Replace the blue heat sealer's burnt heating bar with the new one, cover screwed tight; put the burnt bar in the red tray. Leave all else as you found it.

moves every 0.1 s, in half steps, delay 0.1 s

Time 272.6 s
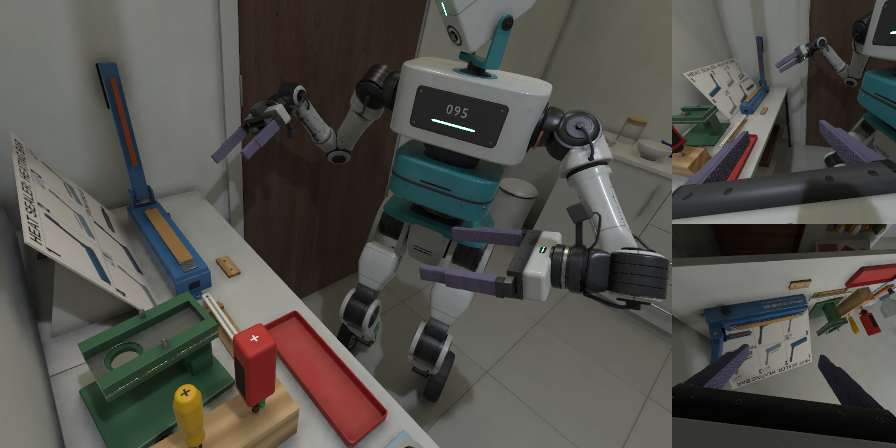C533 R445599457454541421567458439128e515623549 L555596379426538556559495581128e654604387

hold
R500494500 L500494500
R500482500e500482500 L500482500e500482500
R500466500e502464500 L500466500e500464500
R500454500e498454500 L500452500e500454498
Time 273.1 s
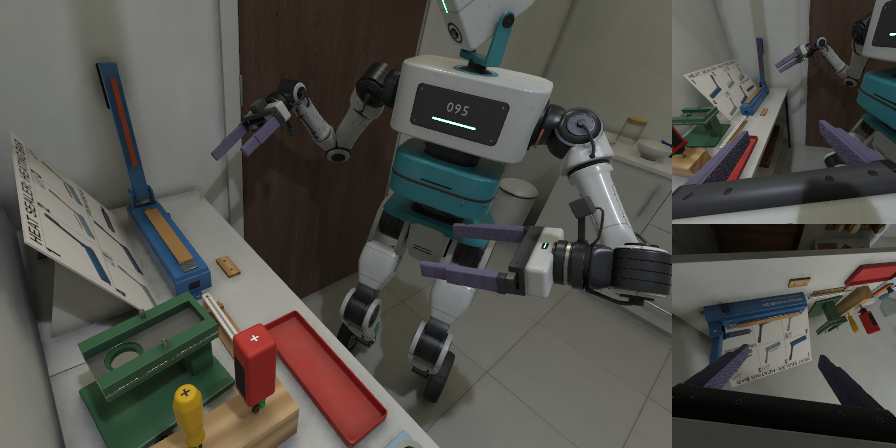C533 R445595457454540421567458439128e514619549 L555592379426538556559495581128e654600387

R500450500e492456501 L500450500e500454498
R500452500e494458499 L500454500e500456498
R500458500e500460500 L500460500e500460500
R500464500e506462501 L500466500e500462502
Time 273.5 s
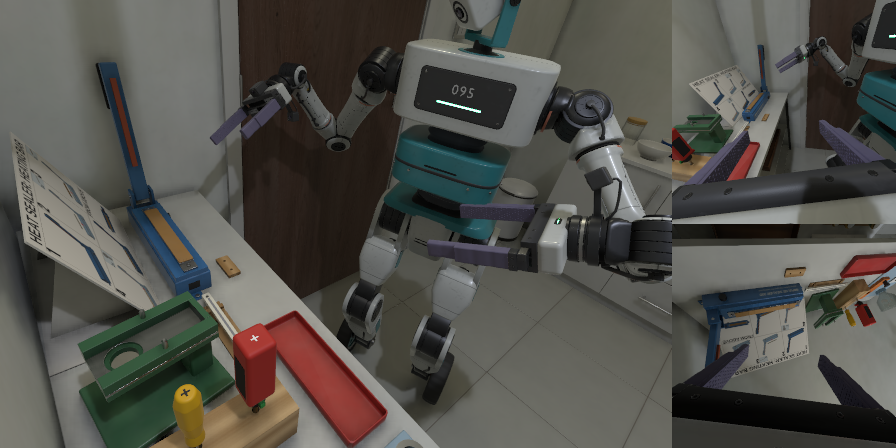C533 R445584457454541421567458439128e513609549 L555581379426538556559495581128e654591386

R500478500e514468500 L500478500e501470504
hold
hold
hold
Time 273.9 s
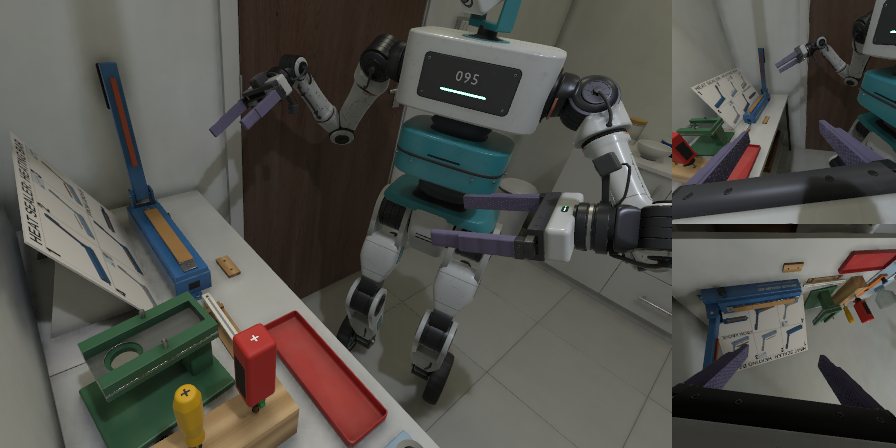C533 R445582457454541421567458439128e515605549 L555579379426538556559495581128e654587387

hold
L500498500
B502500503
B509500514
B520501530
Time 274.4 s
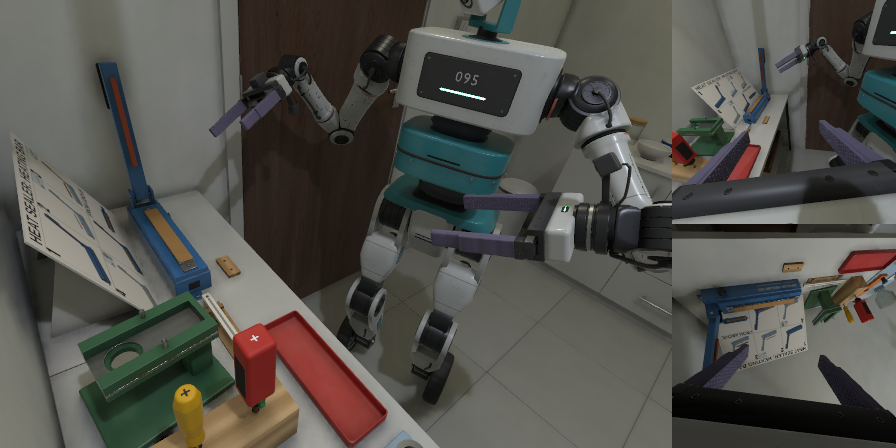C533 R445582455454540421568458440128e513605547 L556578378426538555558495581128e655587387

R499502494 L501502496 B531501545
B540502557
R499500496 B545502565
B547503568
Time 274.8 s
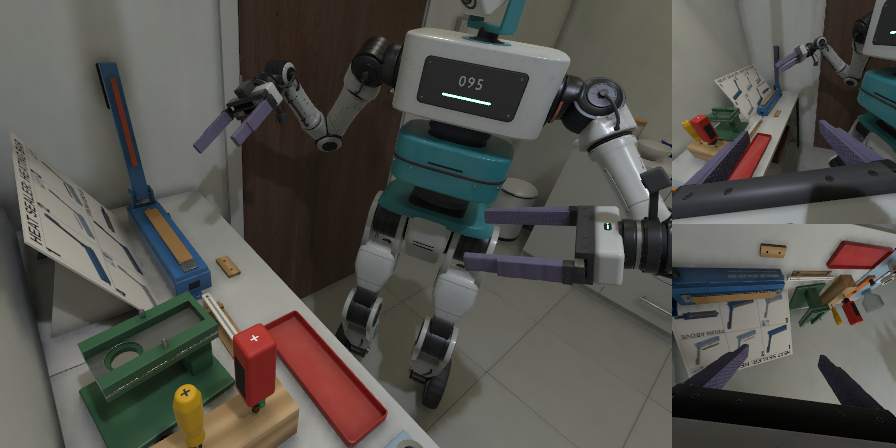C533 R445582421467540415576458450128e497605518 L566578361418538544545495589128e664587384

L502500500 B545503567
B542503562
B535502552
B526501539
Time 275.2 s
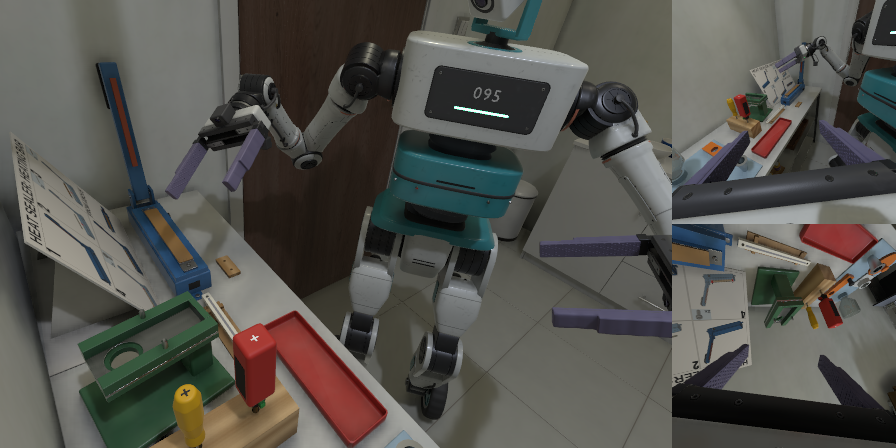C533 R453582375484541410584458466128e486605483 L584579341411538527527495596128e675587383

L498498502 B516500524
R499498506 B506500508
L496498503 B501500494
B502500484
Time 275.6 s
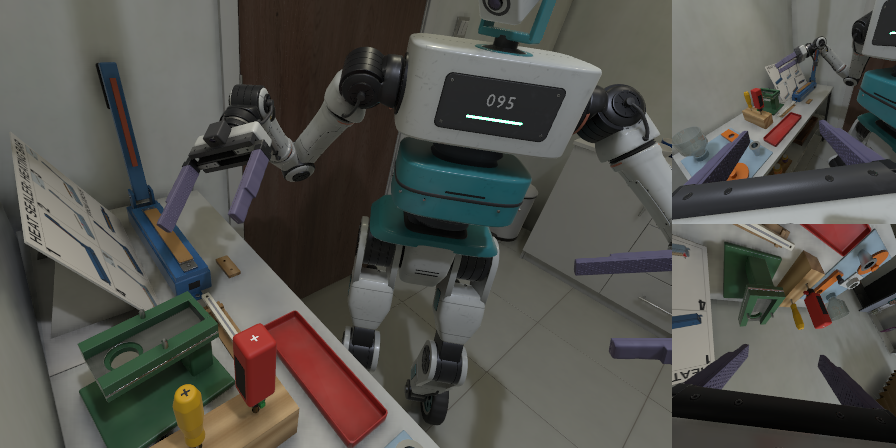C533 R457582363488541409586458470128e484605476 L589578336410538522522495597128e677587382

B506500475
R498502500 L497502496 B510500466
B512500457
B514499450
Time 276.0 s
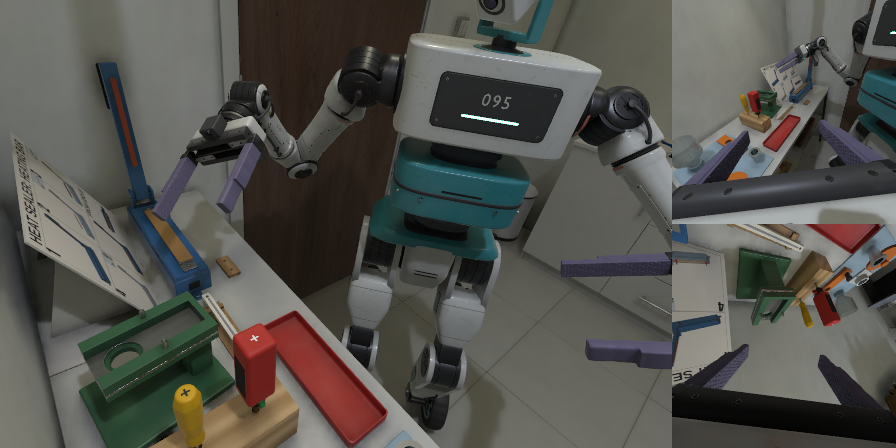C533 R450582371481541411583458463128e487605482 L579578332412538530530495595128e669587369

B515499443
B517499436
B518499431
R498500500 L498500500 B519499427
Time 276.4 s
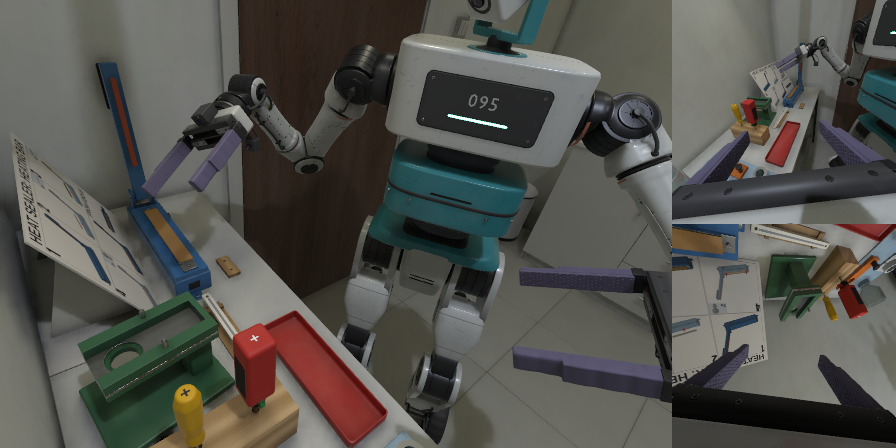C533 R436582389465540415575458449128e493605492 L556578327419538545547495588128e650587346

R498500502 B520499423
B521498420
B521498420
B521498420
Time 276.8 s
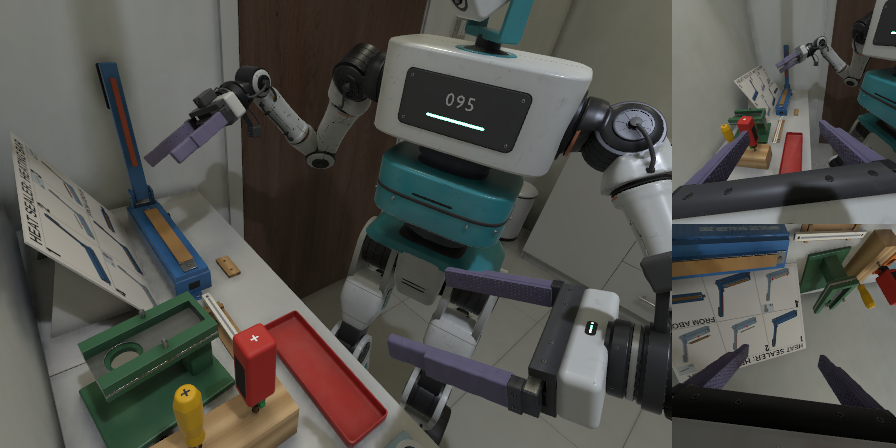C533 R423582416446541426561458433128e504605502 L525578328432538563566495575128e620587323

B520499421
B520499424
B519499428
L500500500500500500500 B518499432
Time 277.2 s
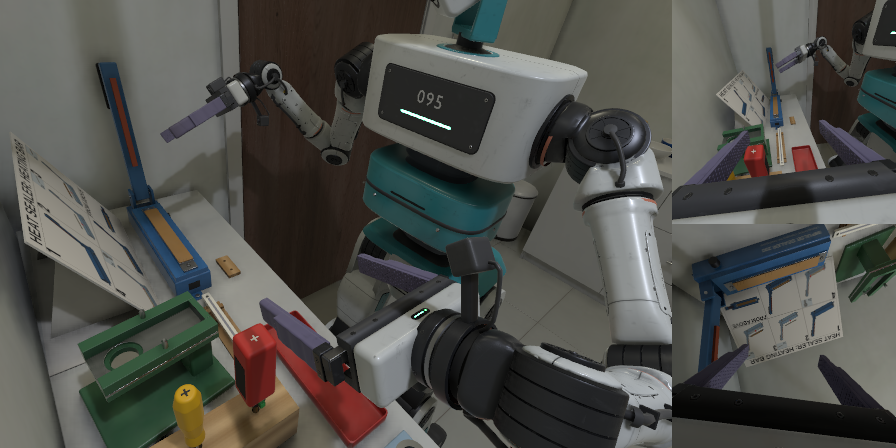C533 R417582448429540442541458419128e516605510 L492578336451538579584495555128e588587308

B516499437
B514499444
R500500498 B512499451
L502500498 B511499459
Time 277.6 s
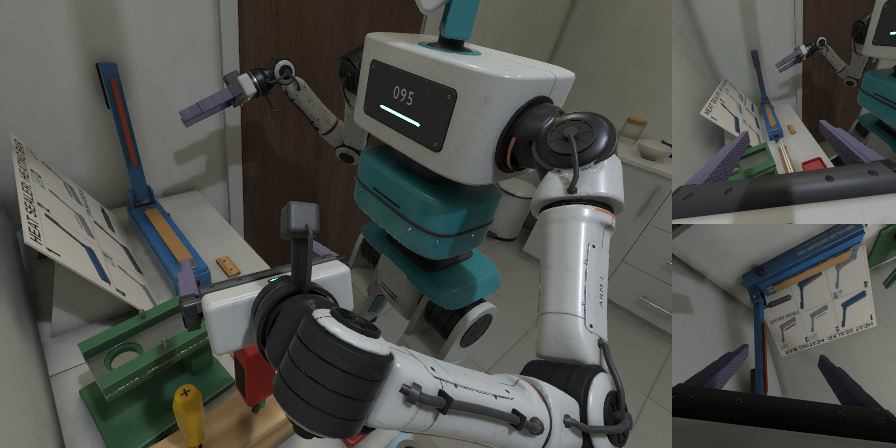C533 R418582468421541454528458414128e526605514 L474579346464538585591495540128e561587303

B509500468
R500500498 B506500478
B503500487
R500498498 L502498500
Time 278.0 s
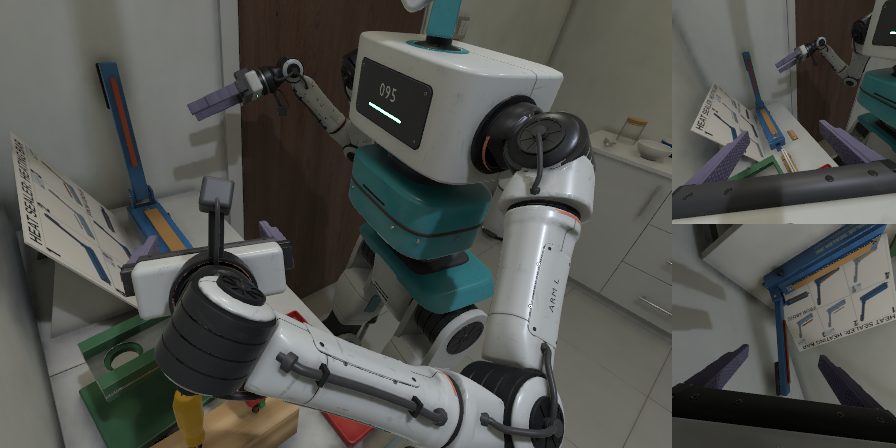C533 R419582479417541462520458412128e530605515 L465579352472538588595495532128e550587302

hold
hold
hold
hold
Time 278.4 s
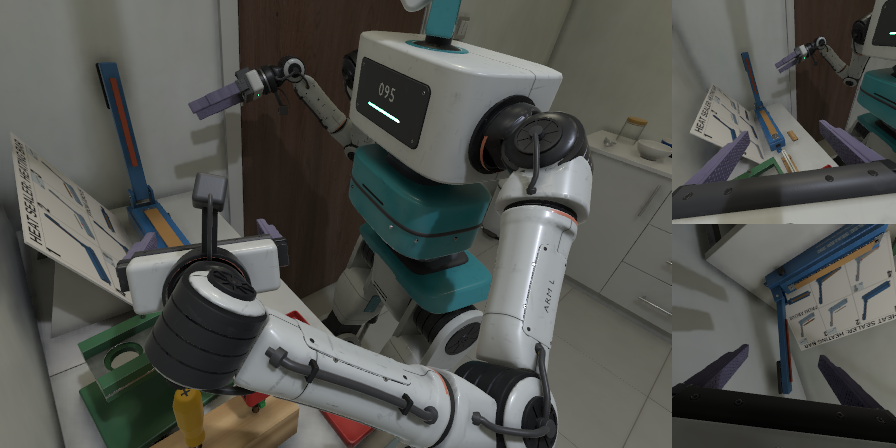C533 R419581479417541462520458412128e529605515 L465578352472538588595495532128e550587302

R511494466498478500460 L487518506486488514462
R528484429496454503460 L473532508472478531500
R546466404493436505460 L463528498459472551500
R560448390485426508500 L453514483449470564500
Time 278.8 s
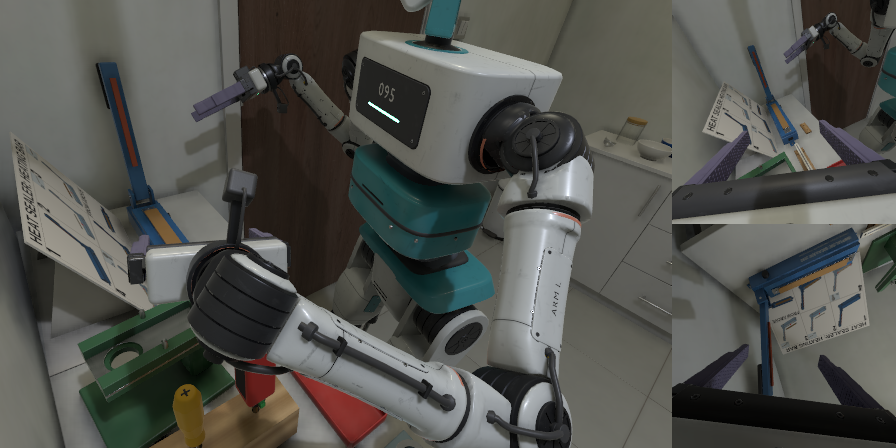C533 R425578466431538438546456423122e526603519 L459583353451545575587522543117e558590302

R574432388477426510460 L453492469442474574500
R581420393469430509475 L455470460439482576500
R584412400460436504500 L465452459435488575500
R585406408455442495500 L472442462430494571500
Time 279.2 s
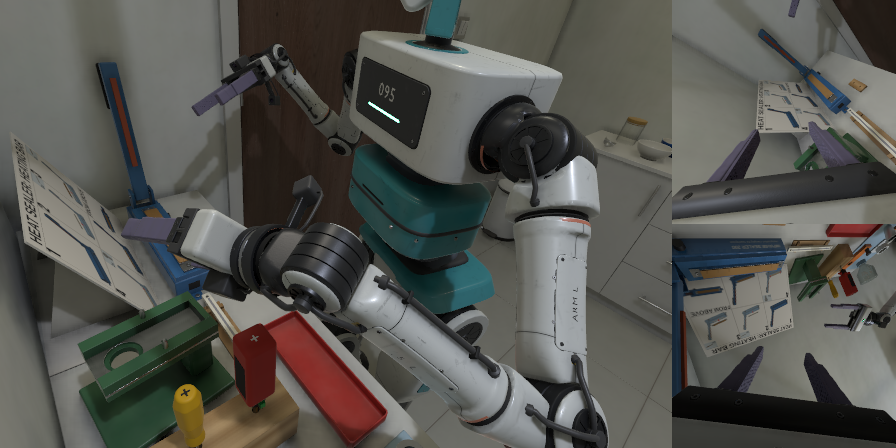C533 R442561442471516406578447467075e513603519 L450578345418535546551581529090e569593303

R582400413446446480500e445522456 L479438467425496568500
R574396416442450466500 L486436472423498566500
R558396418440454449500 L492436477421500563500
R541400421441458434500 L499438480418500559500
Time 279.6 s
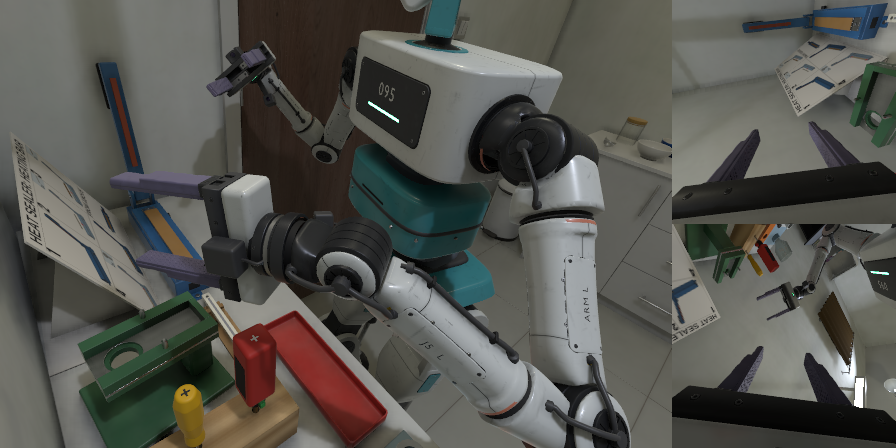C533 R458539424507477403565427522075e503608508 L447564339406512531503596474090e574593303

R517412425446462423500 L505444483418500557500
R496424424451466416500 L512450484415498555500
R476438421456468412500 L520458483413498552500
R457454416464472408500 L528464484413498550500
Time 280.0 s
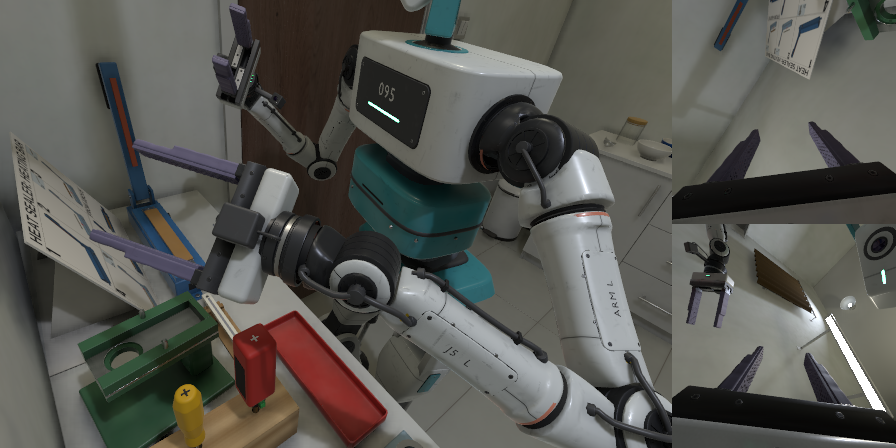C533 R458522407505438422504422562075e500614491 L449553335405491530470555422090e582582296

R437480406472478407500 L536476486410500548500
R422508403480486408500 L545486491410502546500
R413544406496496418500 L548496497410504544500
R410576415510506430500 L547506505409506542500
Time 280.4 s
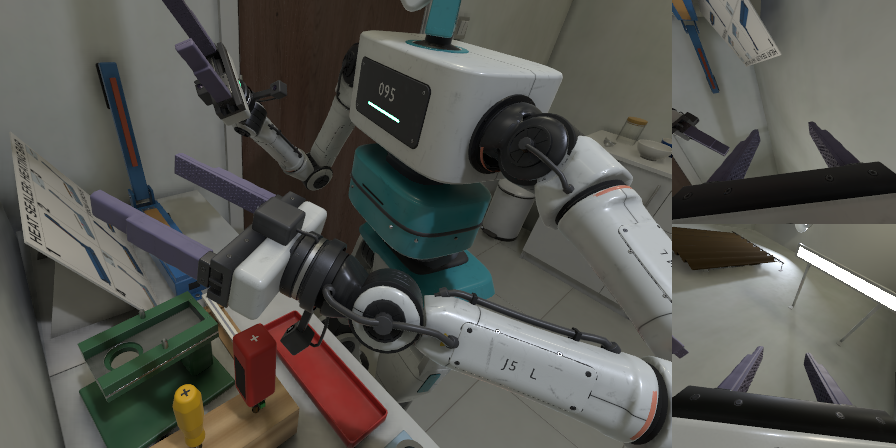C533 R440524383466437430448451570075e491612485 L460550333411482543463471411090e592560289

R412602426523514440500 L545516503409508542500
R422616429537516448500 L546522495409506542500
R453614414542508457500 L547528487409506542500
R486604397543498461500 L550532484410508544500
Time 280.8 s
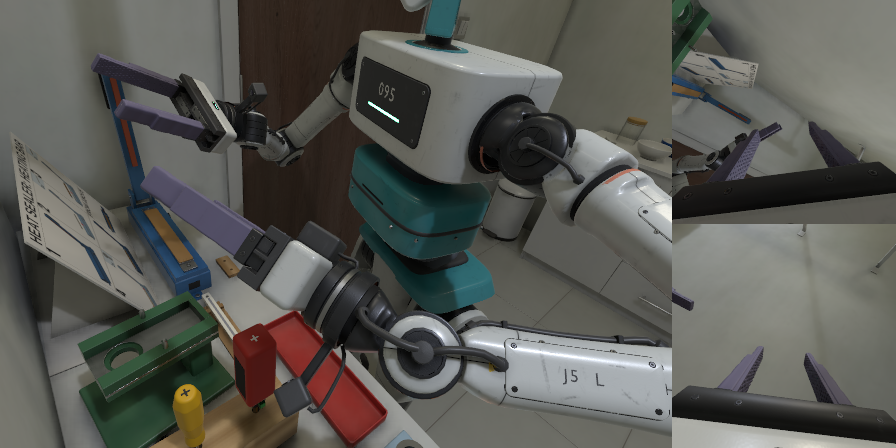C533 R428545368444467424438456564075e470599487 L469554332418488556477418448090e598548289

R507592384543492461500e424438425 L554538480410510544500
R514586382545492463500e431436407 L557544473409510542500
R518596392553492462500e442430402 L562550466409514542500
R526610405563488462500e451422404 L565552462409518542500
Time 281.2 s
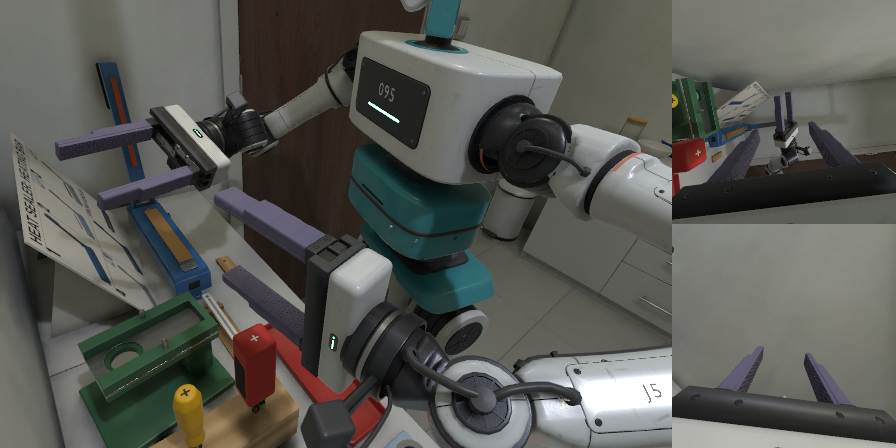C533 R430565343445511417422457546075e457586468 L481564326424505565506401515090e603535291

R549614424570474465500 L568556457409520540500
R576608442574460466500 L570560457410522536500
R604588466570444467500e490440423 L574564456412528534500
R627568487561430464500e507464426 L577570458412534534500
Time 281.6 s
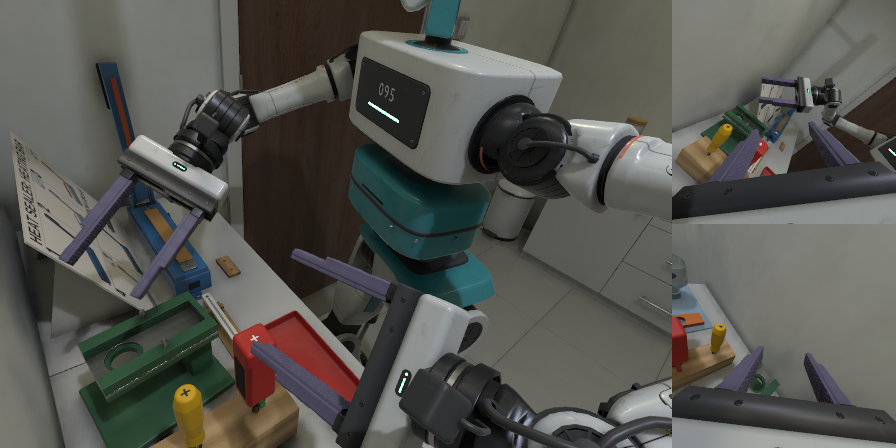C533 R445588331476563426406465500075e451570451 L497577317431530566538438568090e608524295

R634540506547422462500 L570572465415538529500
R627508521531422465500 L559570477423538526500
R603494525518436469500 L543562489440534519500
R574490521509454476500 L526548500457526513500
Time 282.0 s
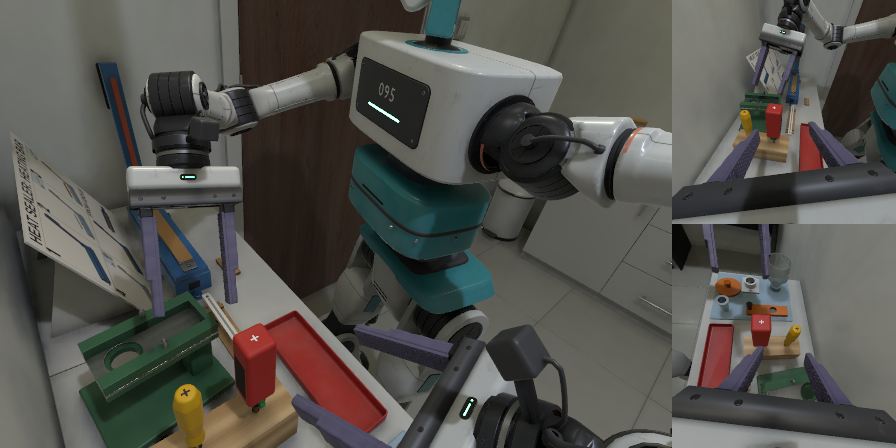C533 R471593334530580447417494444075e453565440 L510592311440553560566491575090e611520298

R540494512504474487500 L512528502477516506500
L505508503492506501500
hold
R500500500 L500500500
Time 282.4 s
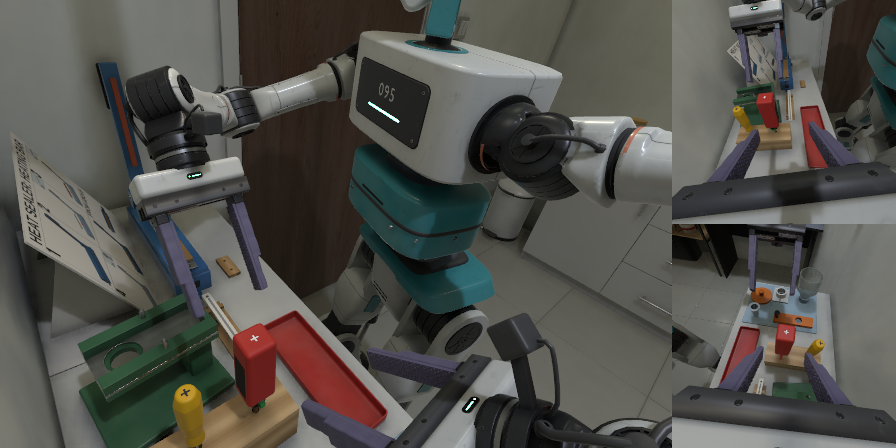C533 R476592335540579453424500435075e454565437 L512595312442557558571500570090e611519298

hold
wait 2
R510524488
R522546474502502500500
R531560465
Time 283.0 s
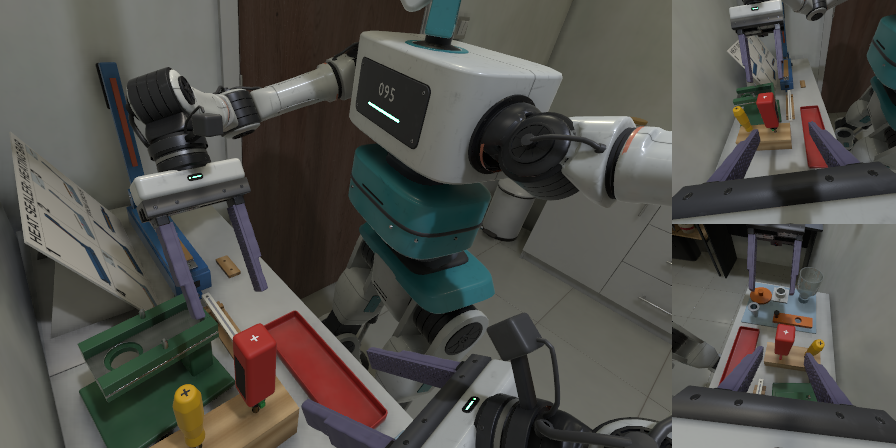C533 R478596334540579453424500435075e456567435 L512595312442557558571500570090e611520298

R532566461
R534568460
R533564463
R527554467
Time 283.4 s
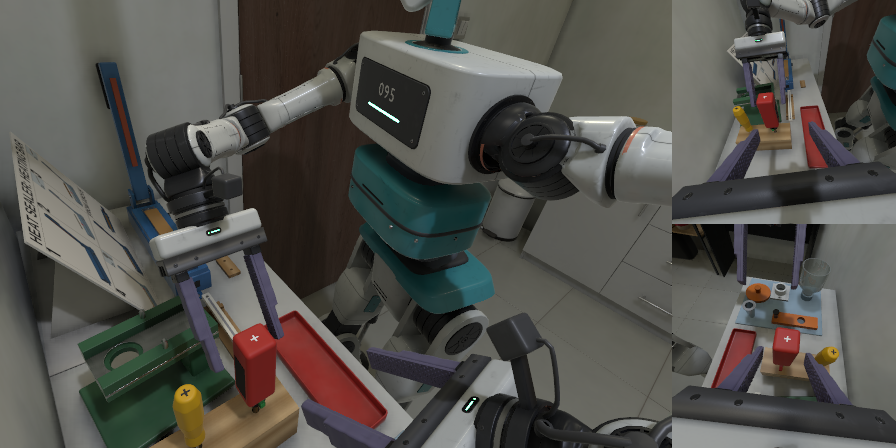C533 R486611324540579453424501435075e462573429 L512595312442557558571500570090e611519298

R521540477500502500460
R510522486500500500460
R503510495500500500460
hold
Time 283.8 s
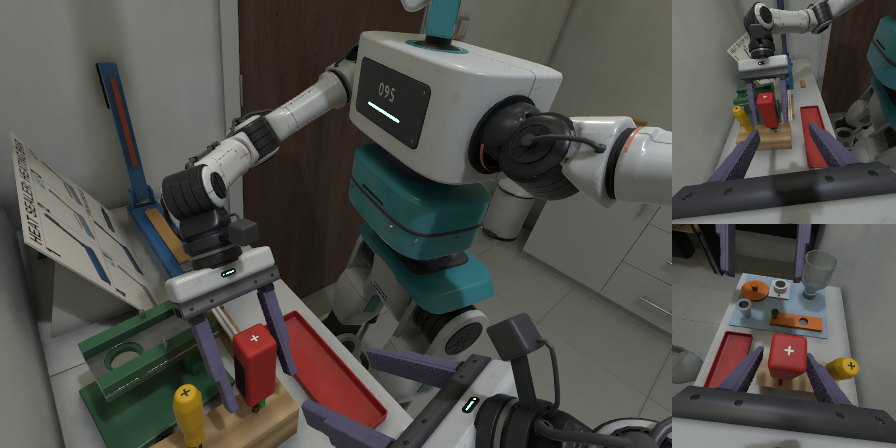C533 R488617321540579454424501435069e466575426 L512595312442557558571500570090e611519298

R500500500500500502460
R500500500500500500460
R498500500500500500490
R500500500500500500490
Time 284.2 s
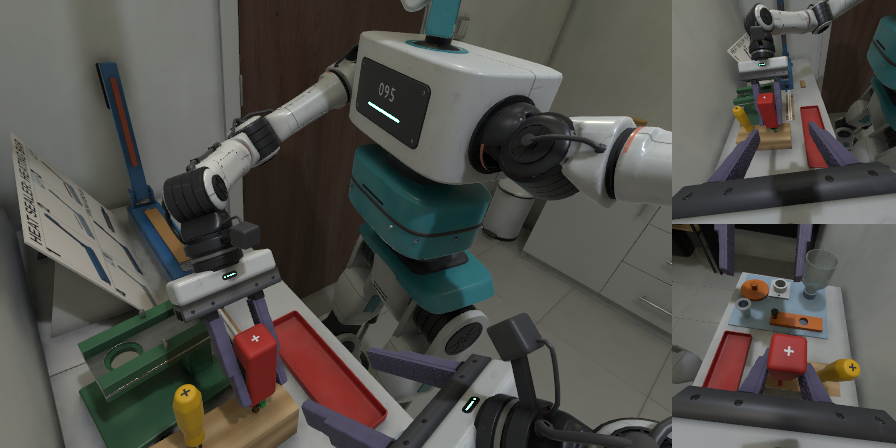C533 R489617321540579453423501436042e466575426 L512595312442557558571500570090e611520298

R500500500500500500490
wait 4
R500470500
R500440500
R500410500e483454493
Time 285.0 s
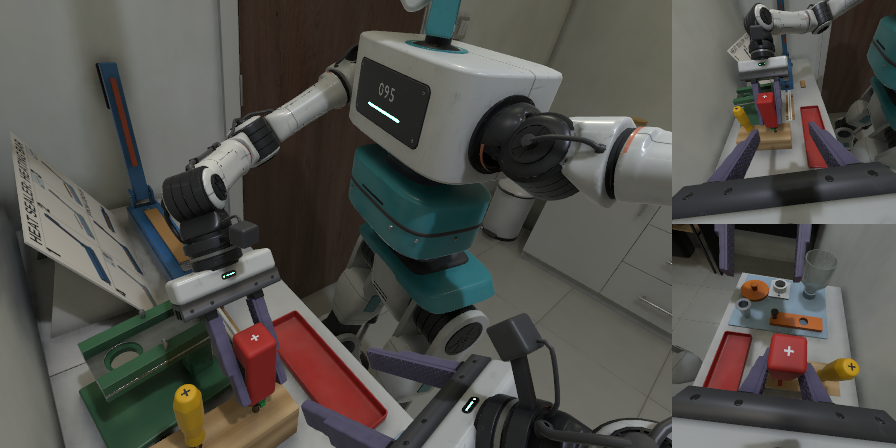C533 R488613321540579453423501436042e465572426 L512595312442557558571500570090e611520298

R500398502500502500500e481448495
R493412517500508500500e476464512
R485438535500516500500
R478466552500526500500
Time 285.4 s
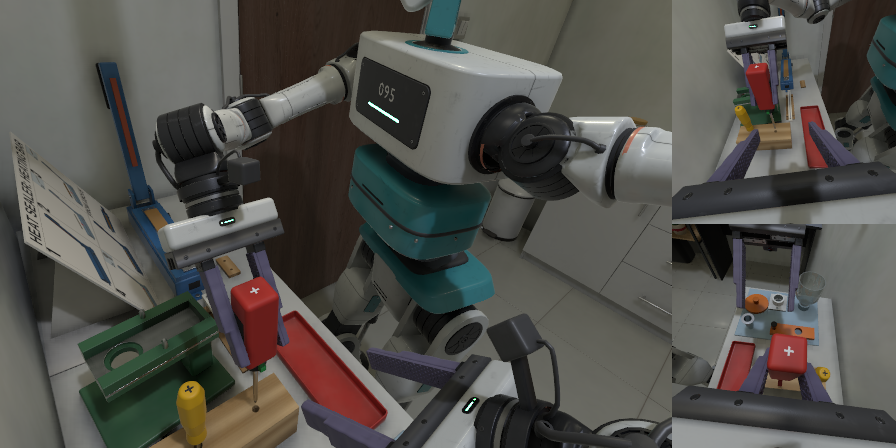C533 R487594324536579451419500441042e459565429 L512595312442557558571500570090e611520298

R474488567500534500500
R473500573500536498500
R471502573500534498500 L497500505
R468500572500534500500 L483500521
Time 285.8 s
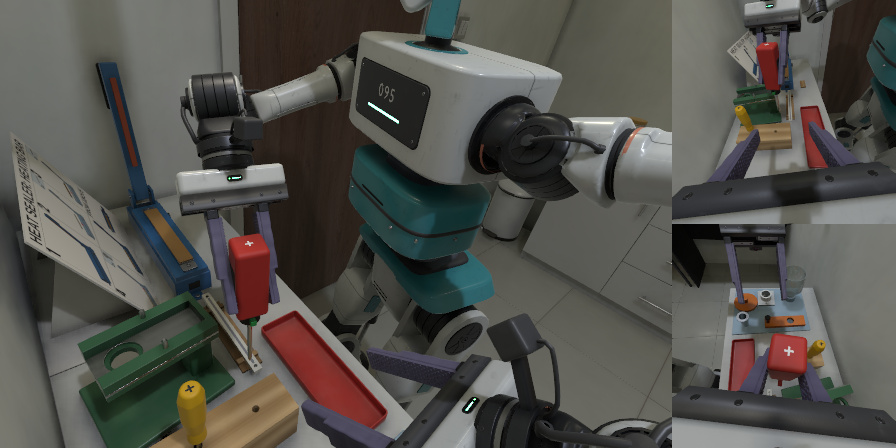C533 R481592340522579442407500464042e452570446 L511595312442557558571500570090e611520298

R468500570502536500500 L466502542502500502500
R464500570502536500500 L449502562505500503500
R460500569502536500500 L437500576505500505500
R458500567500536500500 L433500581503500506500
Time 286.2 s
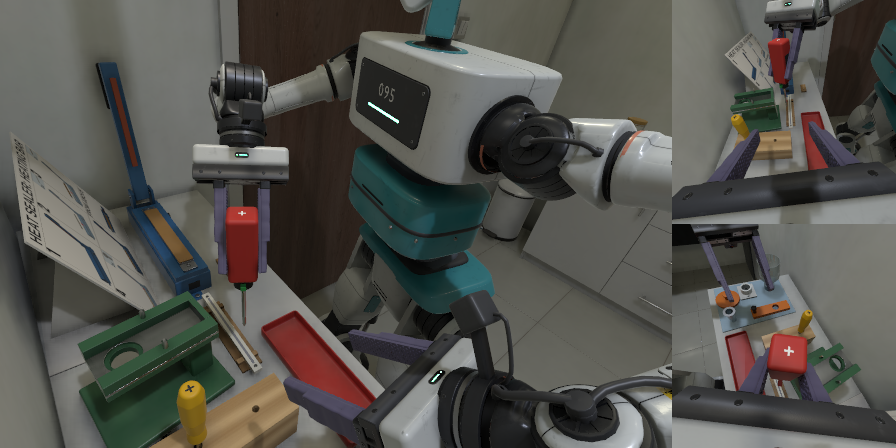C533 R474592353507579439401500488042e449572461 L503595322441555560571500570090e607526294

R455502565500536500500 L433502581505500503500
R451500562500536500500 L432502583505500503500
R447500561502536500500 L431500581505500505500
R444500559502536500500 L431498581505498507500
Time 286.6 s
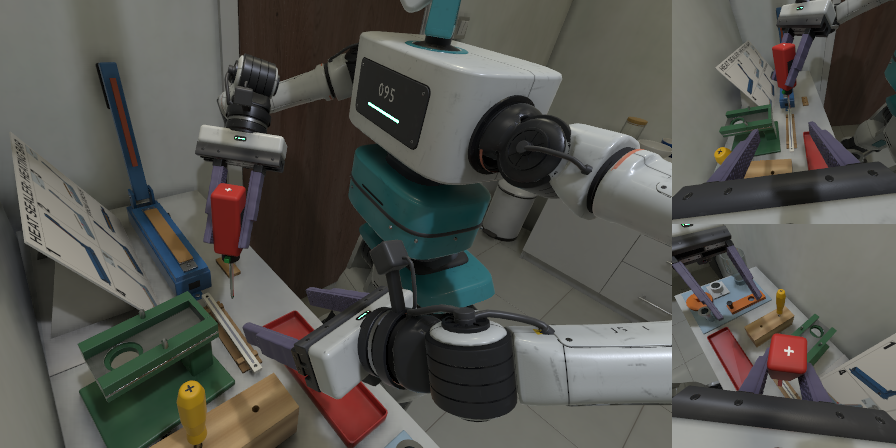C533 R464592367490579439401500516042e449573473 L488596341440551562572500570090e599546289

R442498557500536500500 L431500581505498505500
R440500556500536500500 L429500582505498505500
R436500556500536500500 L429500582505498505500
R436500556502536500500 L431502581505500503500
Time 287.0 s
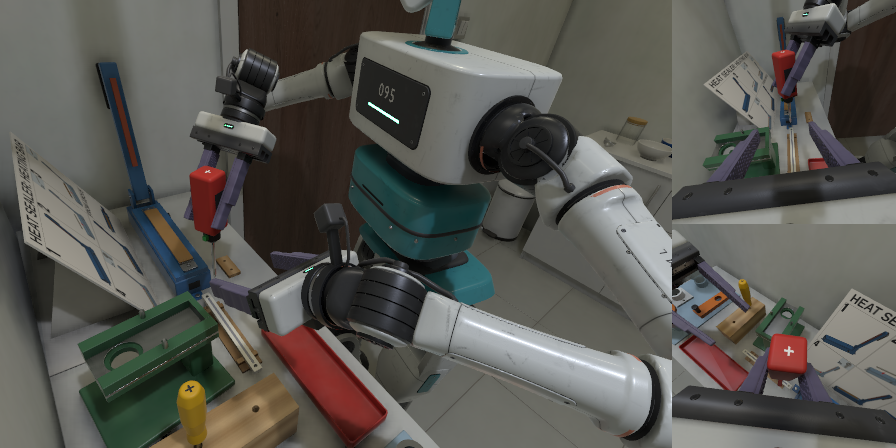C533 R449592381472579445411500545042e450572484 L471596361437545563571500570090e582570290

R437500554502536500500e503490534 L433504581503500504500
R437500554500536500500e505488532 L431510579503498506500
R443504549500534500500e505494532 L431514577505498505500
R461518534500522502500 L435522575
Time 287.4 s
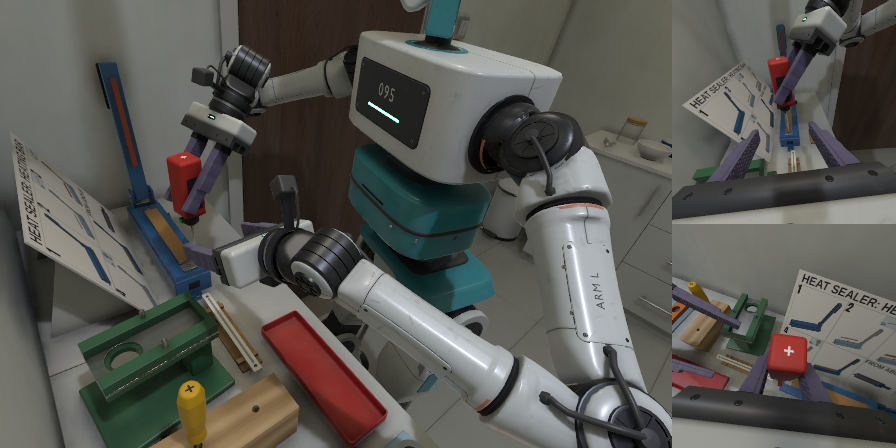C533 R437593392460579453424500565042e451571491 L457597376436542565571500570090e562585297

R481530519500510502500 L438528568500500500500
R495522507500504500500 L448528555
L463524538
L483516519
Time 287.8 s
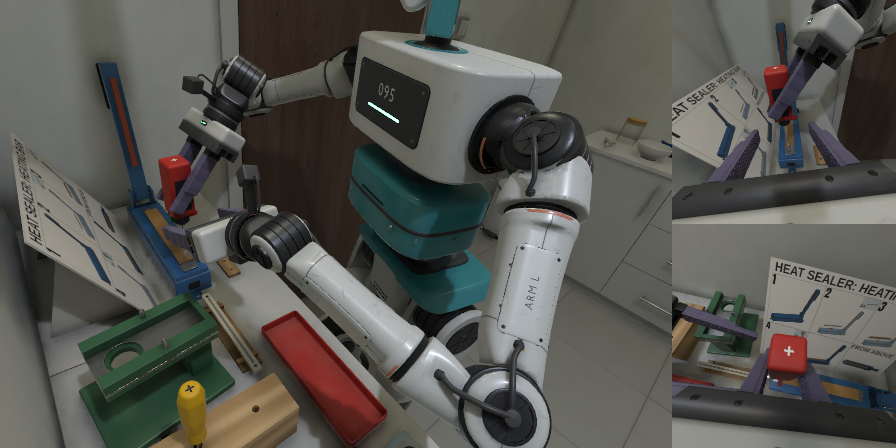C533 R433598395456579457430500571042e453572493 L445601390436541565571500570090e548592307

R500498500
hold
hold
hold
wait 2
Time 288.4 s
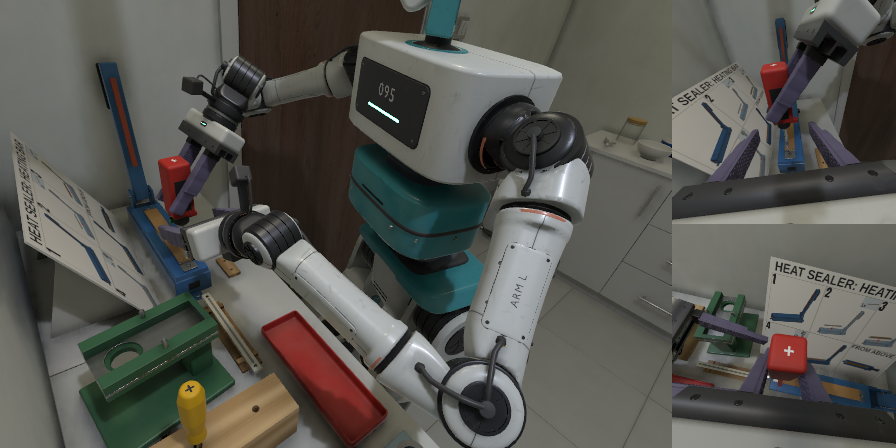C533 R433598395457579457429500571042e453572494 L443603392436541565571500570090e548593308

L486508512
L471518525
L463522534
L463522534
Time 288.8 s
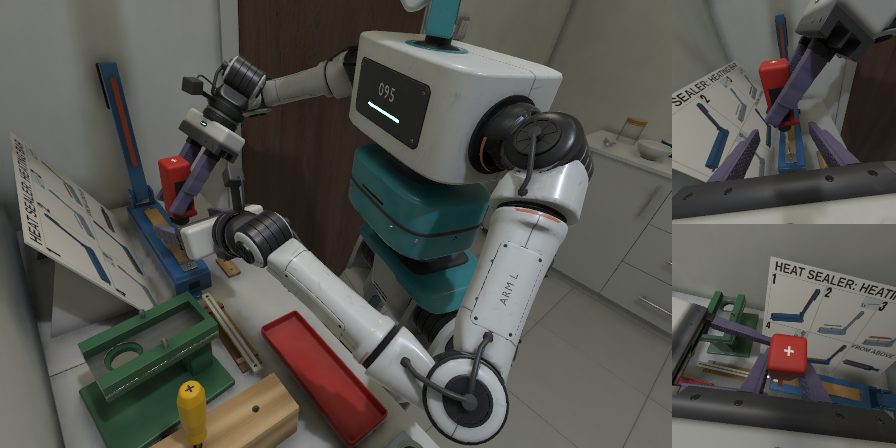C533 R433598395456579457429500571042e453572494 L438606396436541565571500570090e543595312

L469516521
L474510504
L478504491
L484500486
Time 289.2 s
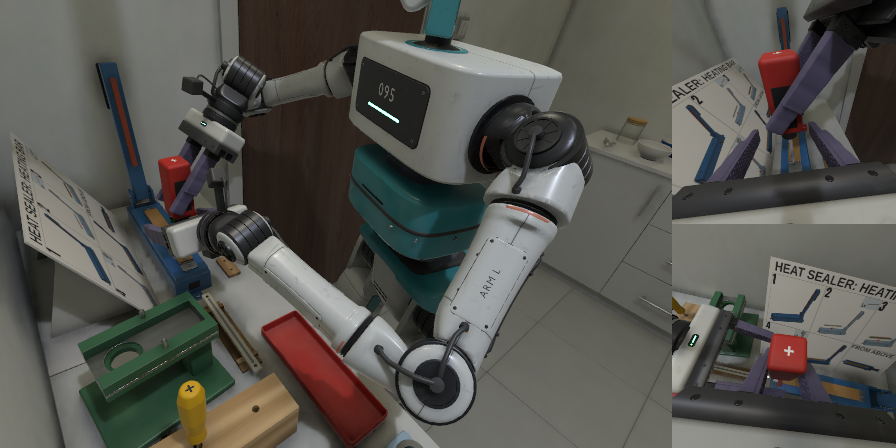C533 R433598395457579457429500571042e453572493 L432608398436541565571500570090e538595316

L490500489
L497500492
L516494500
L536488501
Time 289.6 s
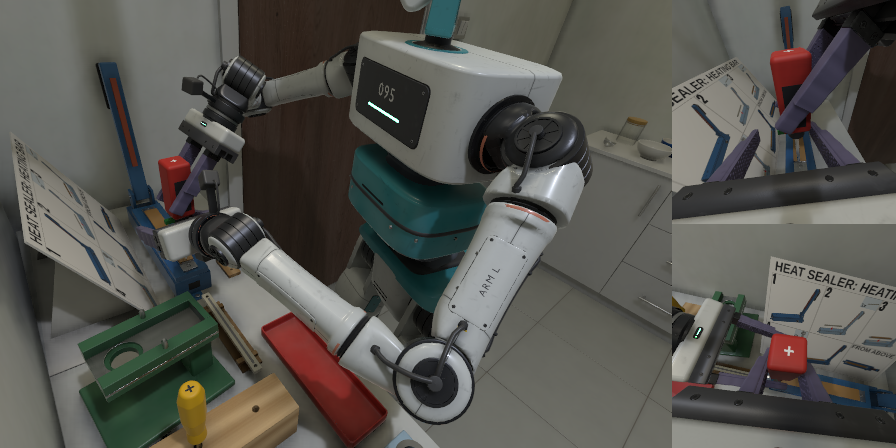C533 R433598395457579457429500571042e453572494 L433607397436541565571500570090e538595315

L546480483
R502498500 L547474464
R504508501 L543476463
R507516503 L535482474
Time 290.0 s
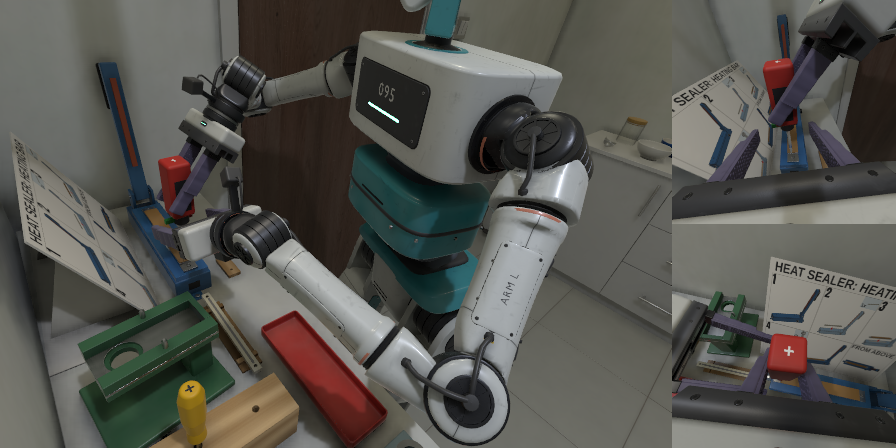C533 R433598395457579457429500571042e453573494 L442603391435541565571500571090e547593308

R505518503 L518490487
R502518502
R500516500 L500500500
R500516500
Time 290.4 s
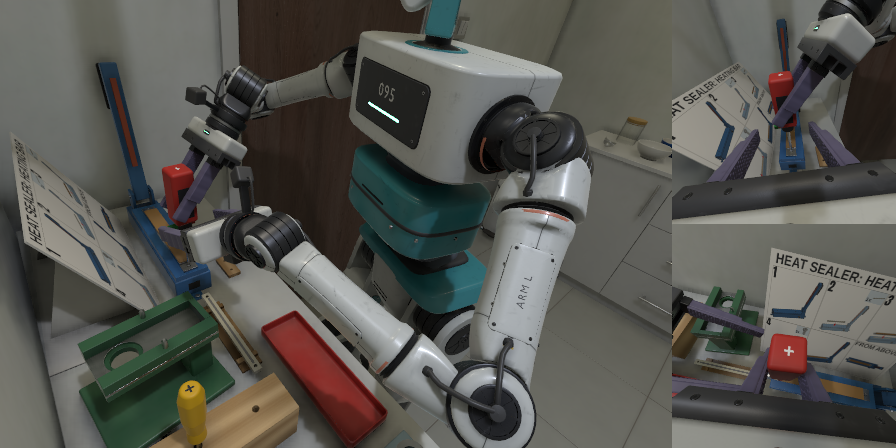C533 R434602396456579457429500571042e454575495 L444602390436541565571500571090e549592306

R500512500
hold
hold
hold
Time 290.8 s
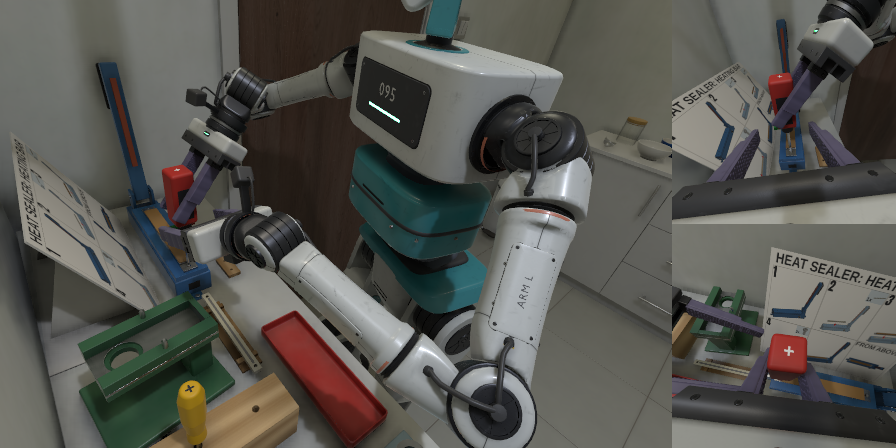C533 R434602396456579457429500571042e454575495 L444602390436541565571500570090e549592306

hold
hold
hold
hold
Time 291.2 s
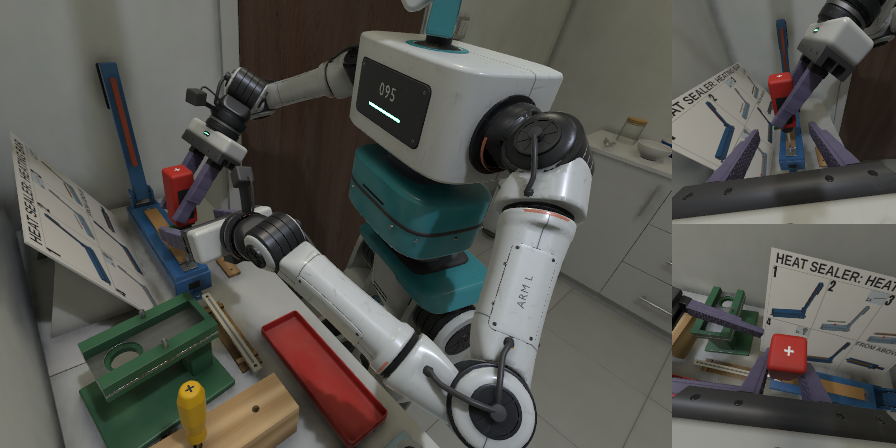C533 R434602396456579457429500571042e454575495 L444602390436541565571500570090e549592306

hold
R500512500
hold
hold
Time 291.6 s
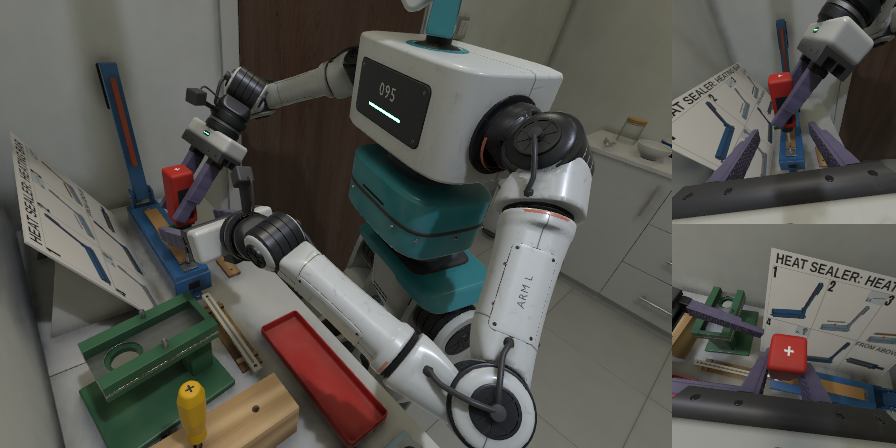C533 R434602396456579457429500571042e454574495 L444602390436541565571500570090e549592306

hold
R500512500
hold
hold
